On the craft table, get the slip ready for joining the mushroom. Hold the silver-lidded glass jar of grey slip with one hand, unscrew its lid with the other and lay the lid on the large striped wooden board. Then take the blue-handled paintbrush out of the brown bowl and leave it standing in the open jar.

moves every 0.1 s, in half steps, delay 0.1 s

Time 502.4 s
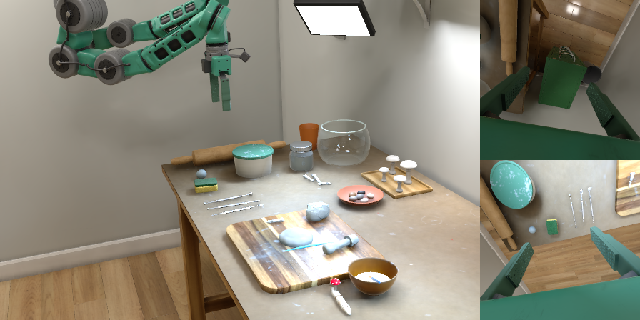C520 R480608675500600500531500405104e399581709 L474608803500600500469500595104e385570821

hold
B500498501
B499493502
B498485504
B496477507
B495469509
B494462511
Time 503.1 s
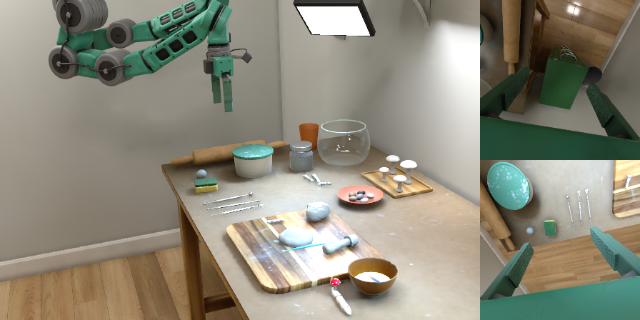C520 R482608672500600500532500405104e401581704 L475608799500600500468500595104e385570816

B494455513
B493449515
B492444517
B491439519
B491435520
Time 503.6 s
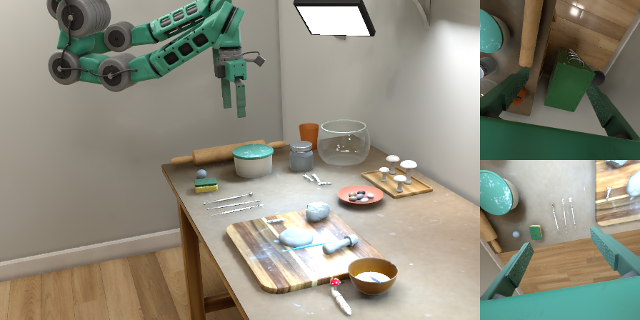C520 R491608654500600500537500407104e408581682 L478608781500600500463500593104e388570793

B491431520
B490428521
B490427522
B490425523
B490426522
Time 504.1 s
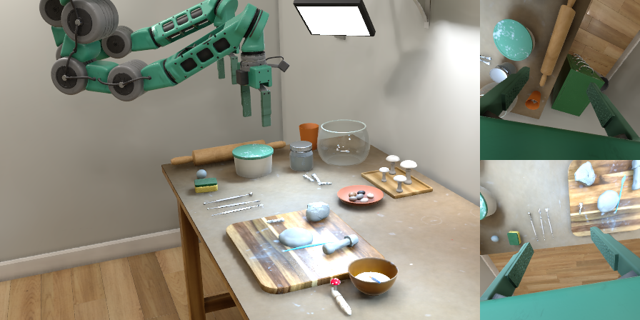C520 R507608629500600500544500410104e422581651 L484608754500600500456500590104e393570760

B490426522
B490427522
B490429521
B491432520
B491436519
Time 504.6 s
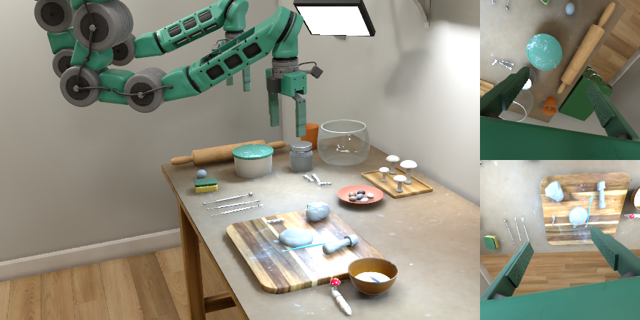C520 R526608603500600500551500414104e439581619 L493608726500600500449500586104e402570725

B492441518
B492445517
B493451515
B494457513
B495464510
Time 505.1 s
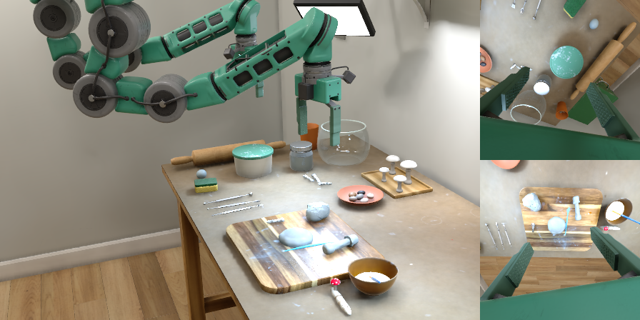C520 R542608584500600500556500417104e455581594 L501608705500600500444500583104e410570698

B496472508
B496480506
B497488504
hold
hold
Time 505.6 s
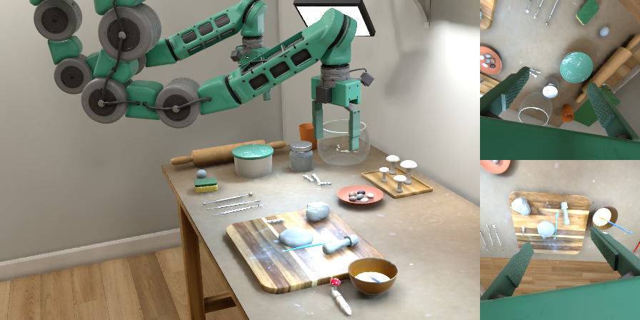C520 R549608576500600500558500419104e462581584 L505608695500600500442500581104e415570686

hold
hold
hold
hold
R500506500e500506500 L500506500e500506500
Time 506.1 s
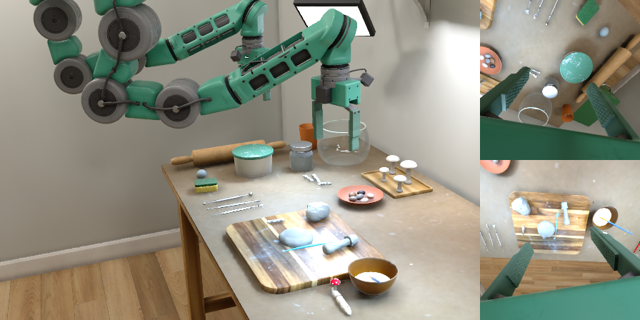C520 R549608576500600500558500419104e462581584 L505608696500600500442500581104e415570686

R500518500e500518500 L500518500e500518500
R500534500e500534500 L500534500e500534500
R500546500e500546500 L500546500e500546500
R500556500e500556500 L500556500e500554500
R500558500e500556500 L500558500e498556501
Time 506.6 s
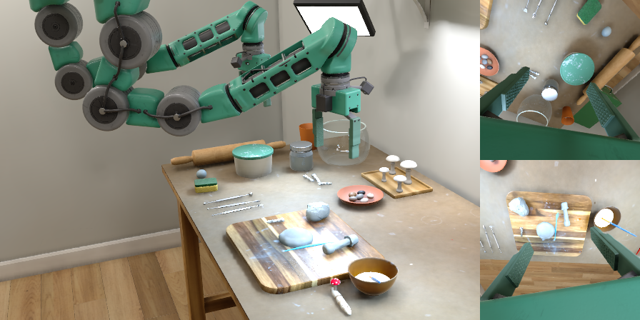C520 R549614576500600500558500419104e462587583 L505614696500600500442500581104e415576686

R500556500e500556500 L500558500e500554500
R500554500e500554500 L500554500e500552500
R500550500e500550500 L500550500e500550500
R500546500e500546500 L500546500e500548500
R500546500e500546500 L500546500e500548500
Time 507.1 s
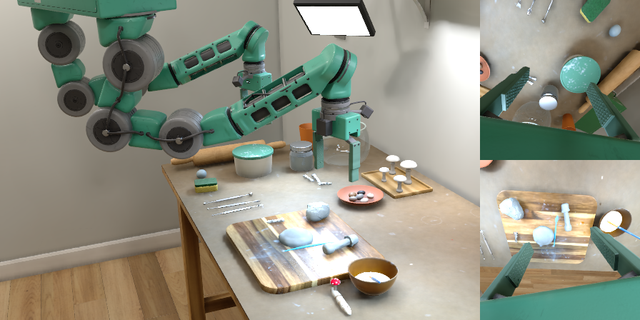C520 R549628576500600500558500419104e462600583 L505628696500600500442500581104e415589686

R500548500e500548500 L500548500e500548500
R500548500e500548500 L500548500e500546500
R500546500e500546500 L500546500e500546500
R500544500e500544500 L500544500e500544500
R500540500e500542500 L500540500e500542500
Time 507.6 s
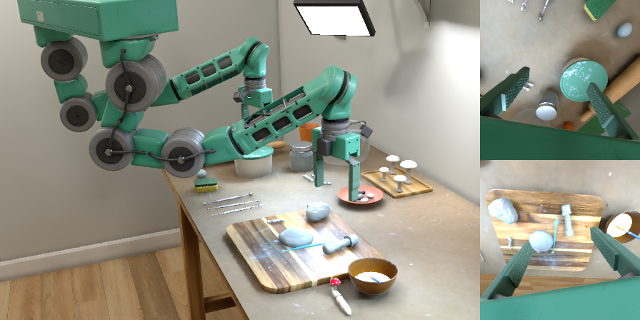C520 R549640576500600500558500419104e462612583 L505639696500600500442500581104e415601686

R500530500e503534500 L500530500e503536500
R500514500e503518500 L500514500e503520500
Re500504500
Re500500500 Le500500500
hold
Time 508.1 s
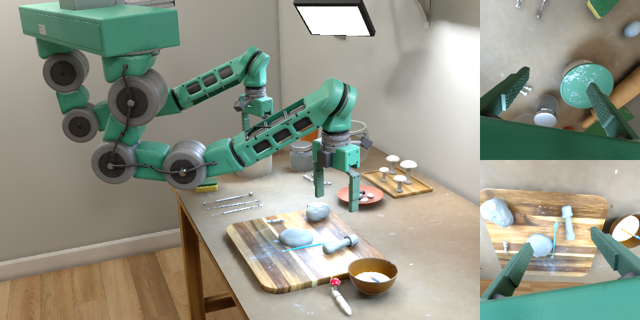C520 R549646576500600500558500419104e462618583 L505645696500600500442500581104e415608686

hold
hold
R501500504 L513504498510520497491
R501500509 L525506494521542495500
R505498514 L540510491534566495500
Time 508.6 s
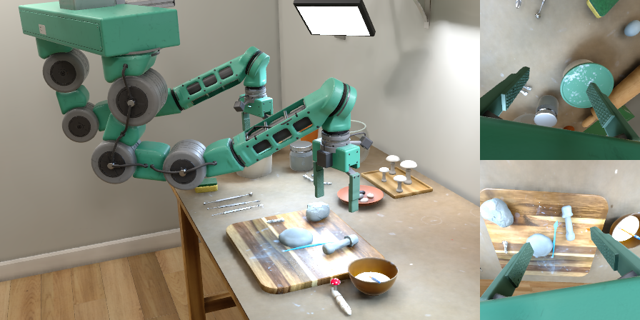C520 R549646576500600500558500419104e462619584 L506646696500600502445499583104e415608686

R507496520 L549510492542578497500
R508496531 L554514496551588502500
R511494542 L552514500555590507500
R515490565500502500500 L548516502559588517500
R519484590 L546514506561586523500
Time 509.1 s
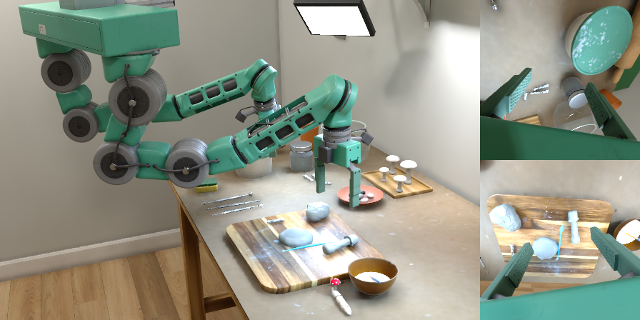C520 R551645582500600500558500419104e464618585 L517649694512594533507466594095e417609678

R522478615 L543516508564582530500
R520476629 L541516512566578536500e507522475
R518478637502502499500 L535518514568572542500e508524477
R517480639 L532518516568566547500e508528480
R513482641 L529516519572560552500e510524483
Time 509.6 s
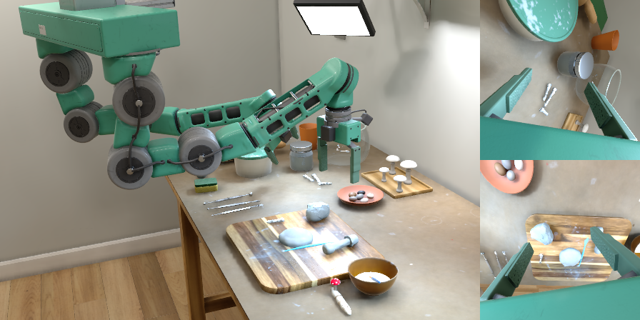C520 R556640610500600500557500418104e470613592 L528653696524571566570440538095e419613672

R510484643500502500500 L526518523573554556500
R506488641e534474557 L520520525571544557500
R503492641502502499500 L518518524568536557500
R497496643502502499500e522456558 L512516521557526548500e509540496
R493502641e520462562 L509512516540518535500
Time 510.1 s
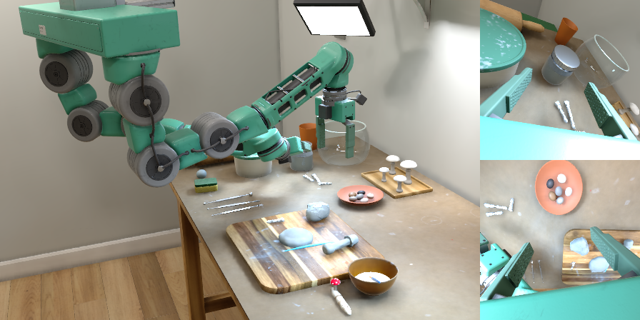C520 R558636645500600499556499417104e479607606 L534657702532537587594479474095e423615668

R487500643503502500500e521470566 L501508509523508518500e497530502
R483504641 L501500504509504506500
R479508639502504499500
R472514639
R465518639
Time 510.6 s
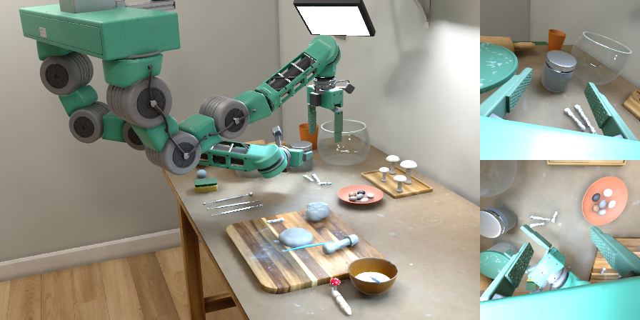C520 R555637679499600499554500416104e484601623 L535658704535525590593500464095e423621668

R462522634502502499500e500482572
R458524627
R454528617
R459526594
R469520567502502499500
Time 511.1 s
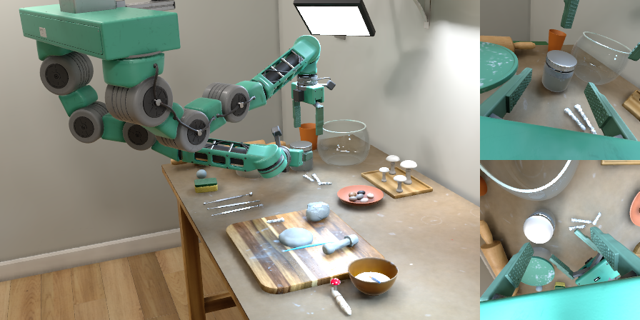C520 R545642711500600499553499415104e485596641 L535658704535525590593500464095e423621668

R486510535
hold
R503502500
hold
hold
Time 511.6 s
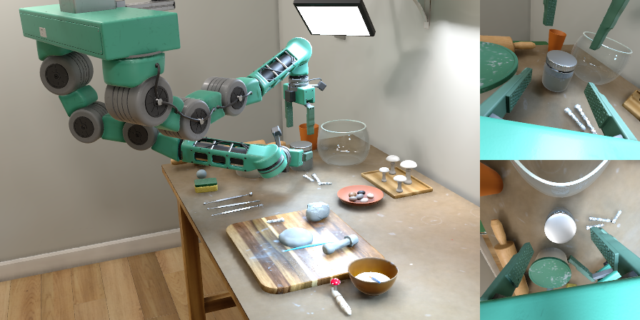C520 R541645720500600500552500414104e484594646 L535658704535525590593500464095e423621668

hold
R500512500500500500482 L505510514500500500497
R501524502 L511522529
R501540502 L518534549
R501546502 L522538561
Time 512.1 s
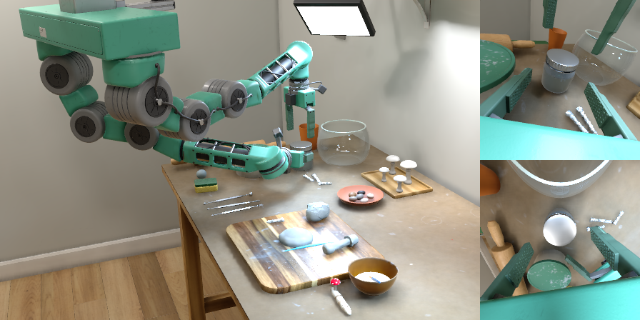C520 R541648720500600500552500414103e484595646 L536661707535525590593500464095e424621669

R500552500 L525536568500500500497
R501548502 L524530567
R501538502 L520518555
R502528499 L515512541
R500514500 L510504520
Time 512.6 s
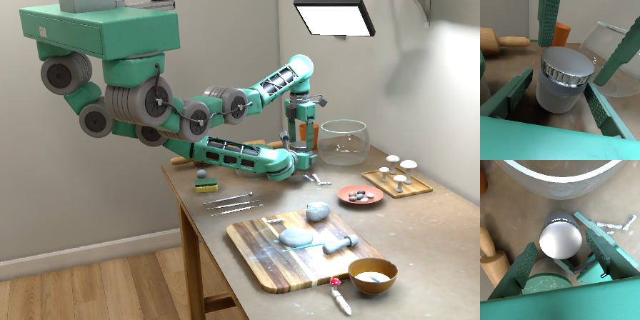C520 R541659721500600500552500414086e484600646 L541668723534525591593500465092e431621674

hold
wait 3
R500500500500500500460 L500500500500500500460
R500500500500500500460 L500500500500500500460
R500500500500500500460 L500500500500500500460
hold
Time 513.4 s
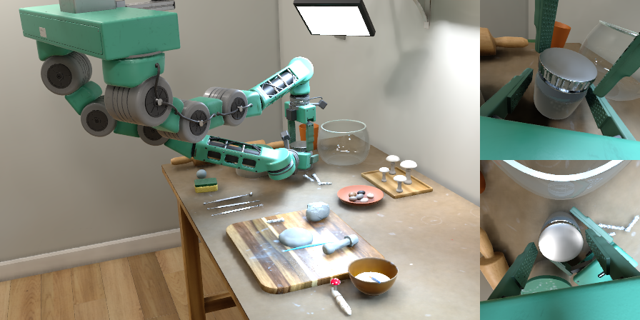C520 R541660721500600500552500415085e484601646 L542669724535525590593500464092e432620675

R500500500500500500460
R498500501501500502460 L500500500500500500460
R498500501500500500490 L500500500500500500460
R500500500500500500490 L500500500500500500490
R498500501500500500490 L500500500500500500490
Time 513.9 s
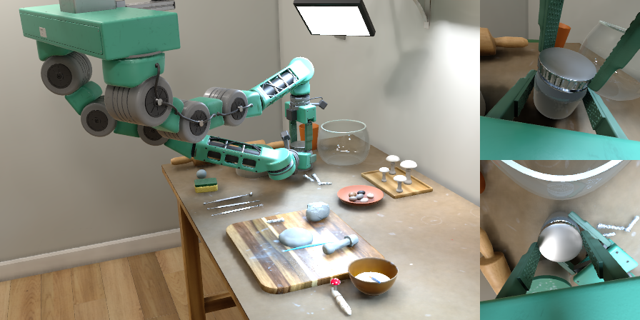C520 R541660720500600500552500414071e484601646 L542669724535525590593500464077e432620675

L500500500500500500490
R498500501500492500500
R498500501500476500500
R500500500500452500500
R502500499500428500500
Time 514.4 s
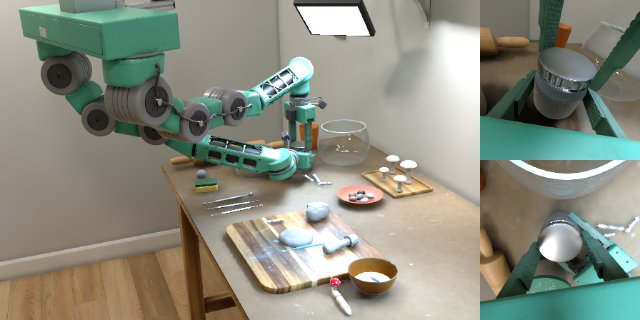C520 R541660721500600500555500416071e483601646 L542669724533525591594500466077e433620675

R504500499500406500500e500484497
R504500499500388500500
R504500499502382499500e503484500 Le484524502
R502500499502382499500e496496498
R500500500500384500500
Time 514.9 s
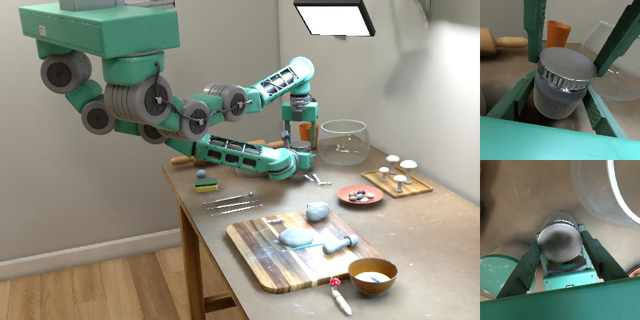C520 R541660721500600500598500478071e484598645 L542669724534525591594500465077e432620675

R500500500499382498500e500500500 Le498498501
R501500502499384498500e500508500 Le500496500
R500500500502384499500
R503500500502384499500e499502498 Le500496500
R503500500500382500500
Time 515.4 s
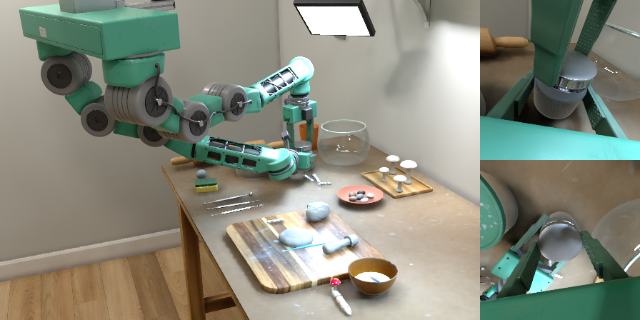C520 R541660721500600500573500569071e484598645 L542669724534525591593500465077e432621675

R501500502500384500500
R501500502502384499500
R501500502502382499500
R501500502502384499500
R501500502502384499500
